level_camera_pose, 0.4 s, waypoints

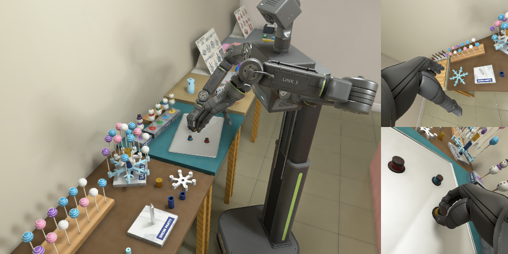R 26 1055 1571, 0 100 0, -71 0 -70, 17, tips 13 25 104, 20 55 105, 5 55 105, -8 34 55, -18 33 50. L 73 527 804, 0 100 0, 98 0 18, 81, tips 13 10 103, 18 -89 104, 3 -90 105, -11 -90 102, -24 -88 86. Base. Camera 1058, 0 56 83, 100 0 0
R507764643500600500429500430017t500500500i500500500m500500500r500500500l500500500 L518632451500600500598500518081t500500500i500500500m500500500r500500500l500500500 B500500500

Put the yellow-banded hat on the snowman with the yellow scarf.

R506754644500600500428500430000t501510497i500494499m500494498r500500496l501500497
